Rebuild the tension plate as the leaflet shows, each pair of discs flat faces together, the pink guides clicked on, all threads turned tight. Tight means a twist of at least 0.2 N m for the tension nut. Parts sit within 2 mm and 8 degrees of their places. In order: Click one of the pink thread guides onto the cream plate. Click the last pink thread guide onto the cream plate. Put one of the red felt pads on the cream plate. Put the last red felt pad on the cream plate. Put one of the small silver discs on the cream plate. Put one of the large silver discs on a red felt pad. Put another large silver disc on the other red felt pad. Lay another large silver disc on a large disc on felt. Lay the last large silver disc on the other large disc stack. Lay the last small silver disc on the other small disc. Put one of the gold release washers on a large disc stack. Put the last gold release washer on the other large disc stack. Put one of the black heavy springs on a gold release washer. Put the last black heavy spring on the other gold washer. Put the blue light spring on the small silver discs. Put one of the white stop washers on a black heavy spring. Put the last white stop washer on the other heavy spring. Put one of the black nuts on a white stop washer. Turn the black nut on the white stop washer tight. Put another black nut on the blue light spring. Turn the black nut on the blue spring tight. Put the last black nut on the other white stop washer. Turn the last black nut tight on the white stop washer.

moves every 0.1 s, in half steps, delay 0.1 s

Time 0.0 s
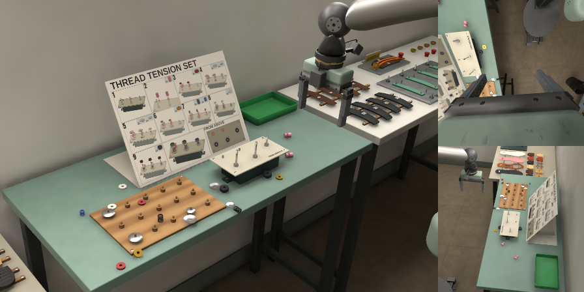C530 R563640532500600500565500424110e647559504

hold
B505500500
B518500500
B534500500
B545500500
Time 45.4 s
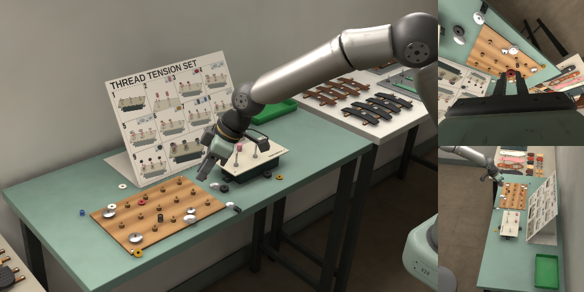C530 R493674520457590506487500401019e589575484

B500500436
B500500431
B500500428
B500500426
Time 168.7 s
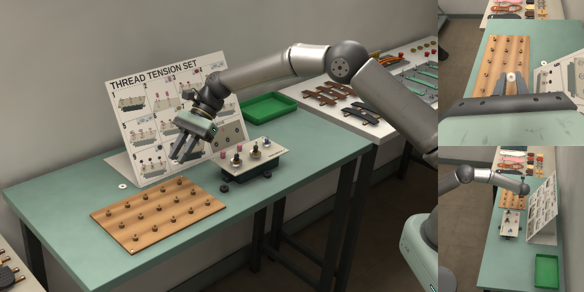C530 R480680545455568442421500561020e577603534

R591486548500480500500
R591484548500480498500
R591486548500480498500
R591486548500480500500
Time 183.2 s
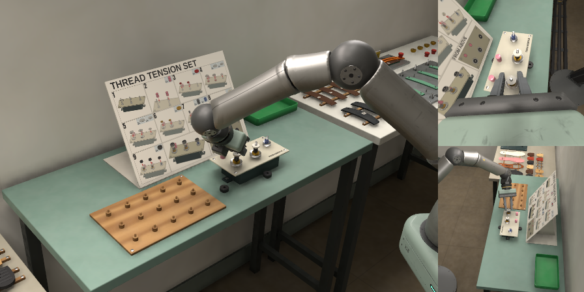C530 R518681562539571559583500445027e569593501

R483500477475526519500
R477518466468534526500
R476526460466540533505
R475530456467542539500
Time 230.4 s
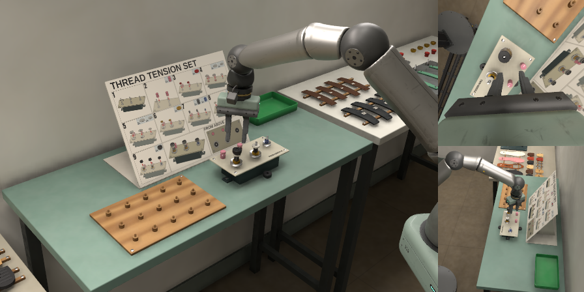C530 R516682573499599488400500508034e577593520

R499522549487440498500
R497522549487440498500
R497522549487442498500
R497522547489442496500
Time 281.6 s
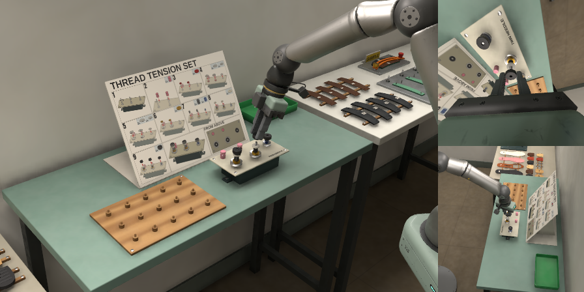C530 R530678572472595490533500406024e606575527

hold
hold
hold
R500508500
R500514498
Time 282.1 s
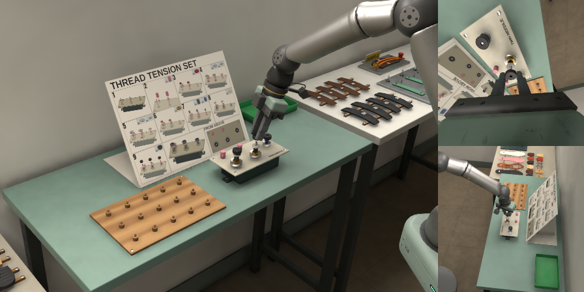C530 R530678572472595491533500406024e606575528

R500516498
R500512500500500498500
R500506500
R500502500
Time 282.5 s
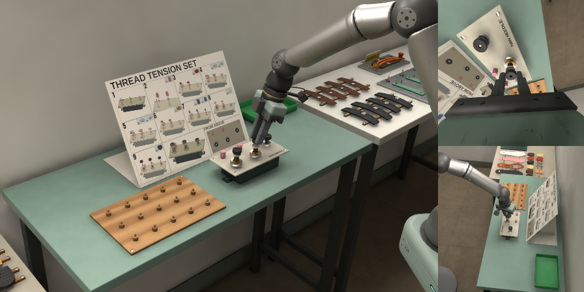C530 R530681572473596490533500406024e605576528

hold
hold
R500502500
R500504500500500500512
hold
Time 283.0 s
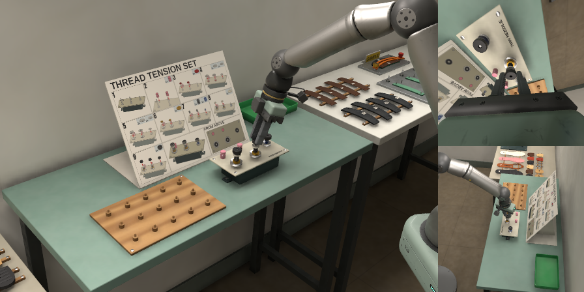C530 R530681572473596490533500406024e605576528

hold
hold
hold
R500500500502500491500
R502502500506500478500
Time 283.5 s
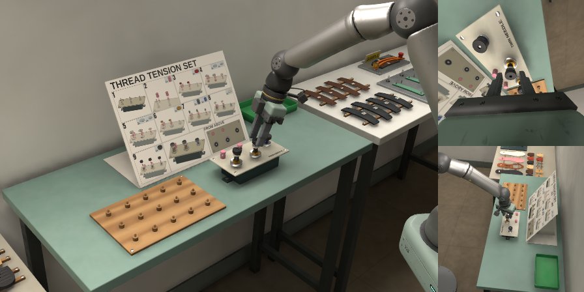C530 R530682572475596491533500406036e604577528

R502506500512500465500
R502506502514500459500
R500502502511500471500
hold
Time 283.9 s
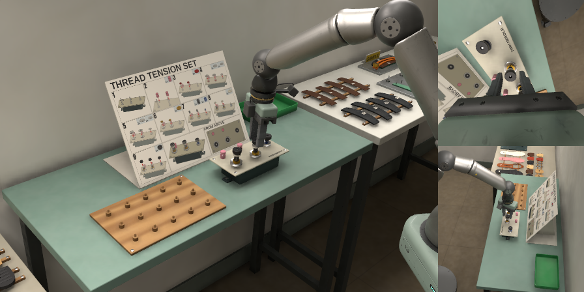C530 R531683572499600499533499406036e594580524

R502498502502500498500
hold
hold
R502500500500470500497
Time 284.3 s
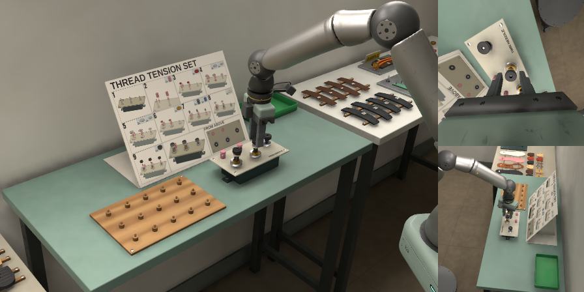C530 R531682572500600500533500406036e593580523

R500500500500438500500
R500500500500412500500
R500500500500394500500
R500500500498388500500
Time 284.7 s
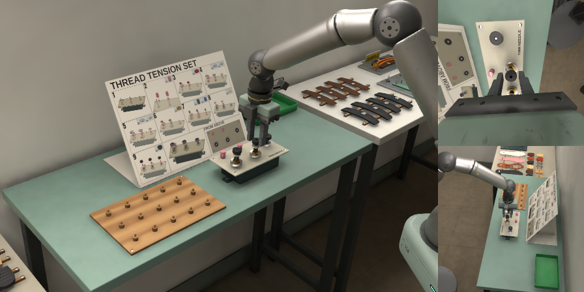C530 R531682572501600500582500443033e596580527

R500500500498386500500
R500502500500384502500
R500500500500388502500
R500500500500404500500
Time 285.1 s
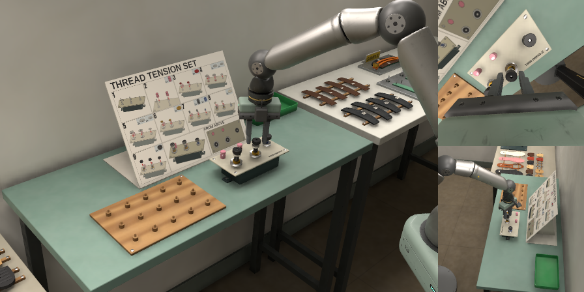C530 R531682572500600500596500526033e601581533

R500500500500426500485
R500500500500458500500
hold
hold
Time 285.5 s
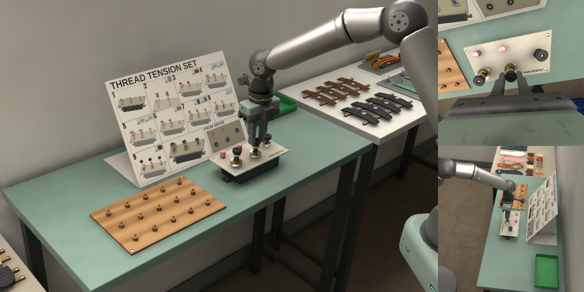C530 R531682572500600500581500558025e602582535

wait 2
R498502498500504500500
R498502498500528500500
R498502498500558500500
R498502498500586500500
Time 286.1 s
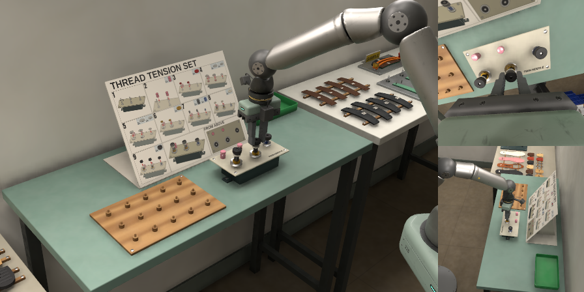C530 R531683572500600500589500545025e602582534

R498502498500604500500
R498502498500612500500
R498502498500614500500
R500502498500614500500
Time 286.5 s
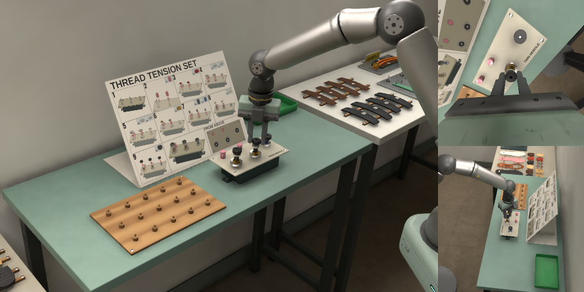C530 R531683572500600500592500460025e597581528

R500502498500614500500
R500502498500614500500
R500502498500614500500
R500502498500614500500
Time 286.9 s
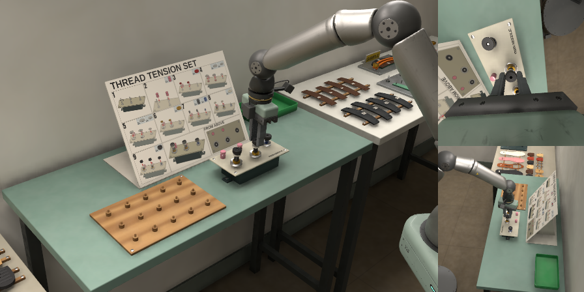C530 R531683572500600500530500405025e593580523

R500502498500614500500
R500502498500612500500
R500502498500612500500
R500502498500612500500
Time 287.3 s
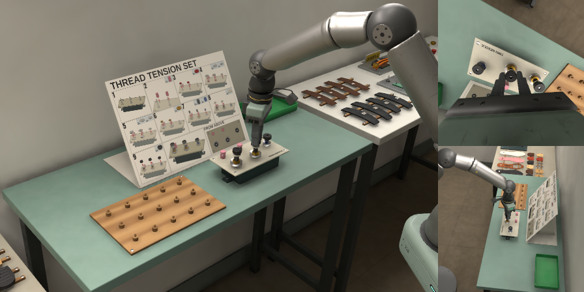C530 R531683572500600500447500415025e589581518

R500502498500612498500
R500502498500612498500
R500502498500614500500
R500502498500614500500
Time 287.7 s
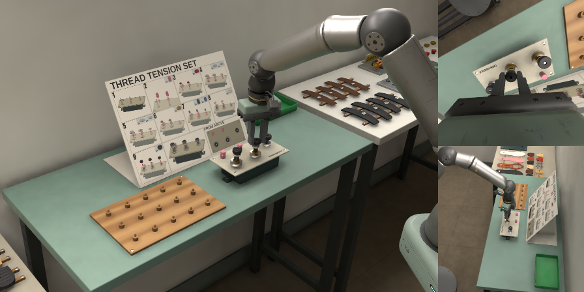C530 R531683572500600500401500484025e584582513

R500502498500612500500
R498502498500612500500
R498502498500612500500
R498502498500612500500
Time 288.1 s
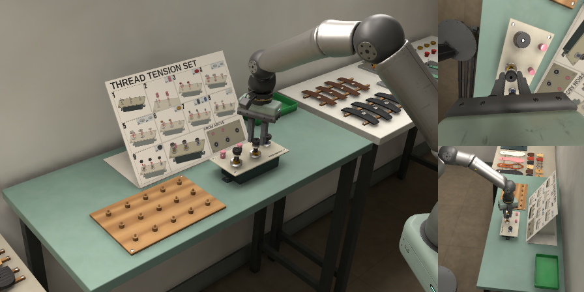C530 R531683572500600500424500564025e580584507

R498502498500612500500
R498502498500612500500
R498500498500610500500
R498500498500594500500
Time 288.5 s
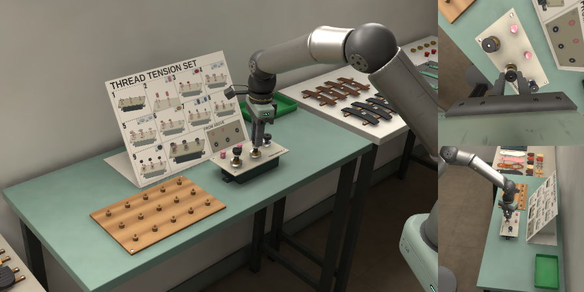C530 R531683572500600500498500600025e575588502

R498500498500572500500
R498500498500540500500
hold
R498500498500502500500
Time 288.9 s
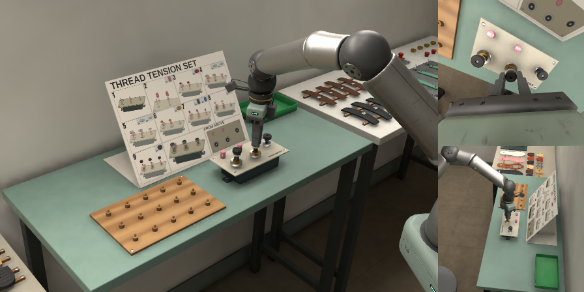C530 R531683572500600500531500595025e572589500

hold
hold
R500500500500500500500
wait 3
R498500498500470500510
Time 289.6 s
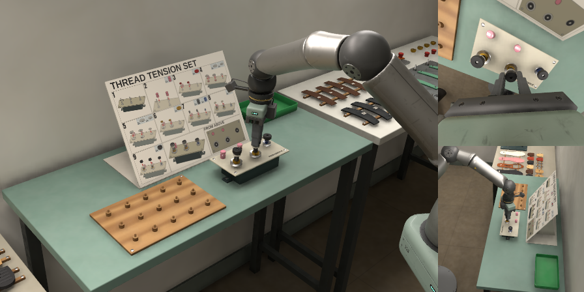C530 R531683572500600500532500595025e572589500

R498500498500440500500
R500500500500416500500
R500500500500400500500
R500500500500394500500
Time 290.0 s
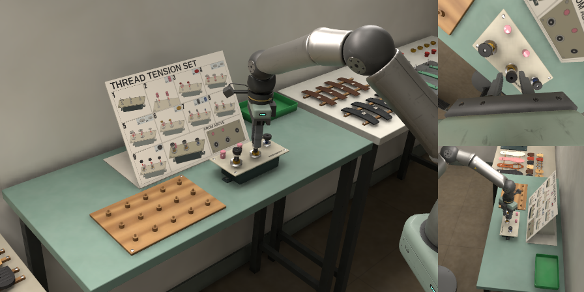C530 R531683572500600500473500596035e576586503

R500500500500392500500
R502500502500390500500
R500500500498390500500
R500500500498392500500
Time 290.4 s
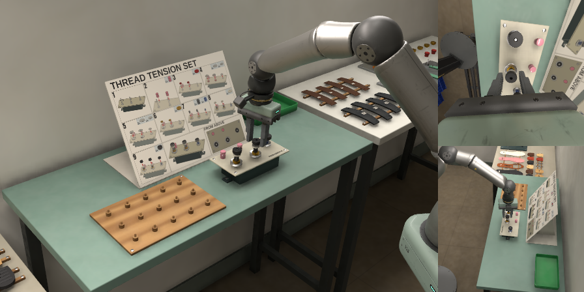C530 R531683572500600500410500544035e581583509

R500500500500392500500
R500498500500392500500
R500500500500392500500
R500500500500392500500
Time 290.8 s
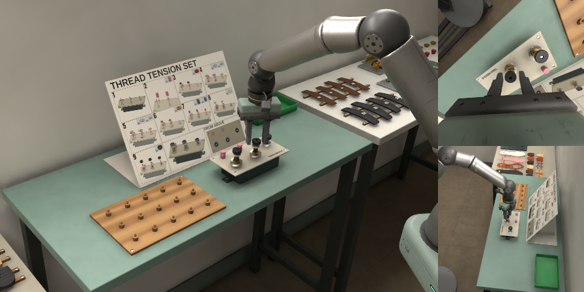C530 R531683572500600500407500464035e586582514

R500500500500392500500
R500500500500392500500
R500500500500390500500
R500500500500390500500
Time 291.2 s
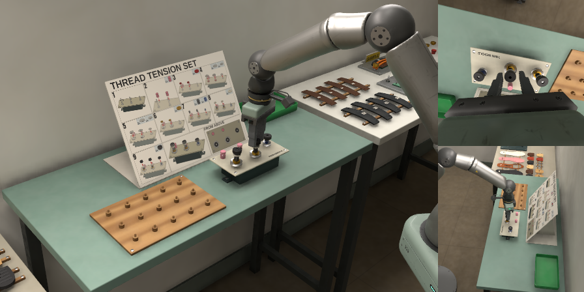C530 R531683572500600500464500407035e590580519

R500500502500392500500
R500500500500392500500
R500500500500392500500
R500500500500392500500
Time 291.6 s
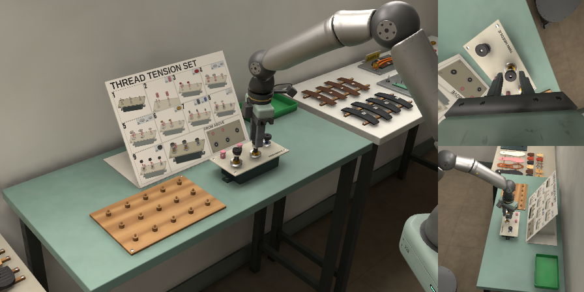C530 R531683572500600500545500411035e594580524

R500500500500392500500
R502500500500392500500
R502502500500392500500
R500502500500390500500
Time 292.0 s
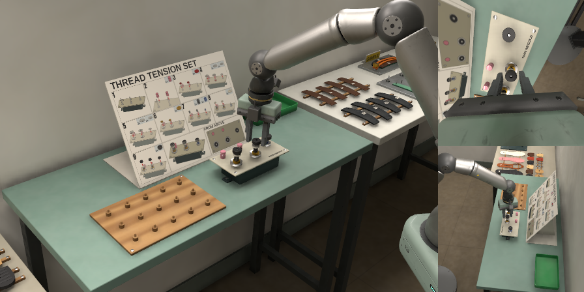C530 R531683572500600500596500473035e598581529

R500500500500394500500
R500498500500410500500
R500500500500432500483
R498500500500462500500
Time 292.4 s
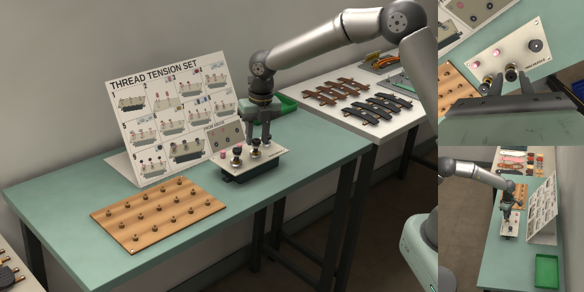C530 R531683572500600500592500540025e601582534

R498500500500488500500
hold
R498500500500506500500
R498500500500528500504
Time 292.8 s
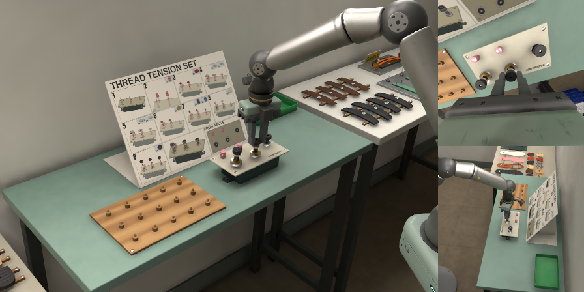C530 R531683572500600500589500545025e602582534

R498500500500556500500
R498500500500584500500
R498500500500602500500
R498500500500608500500
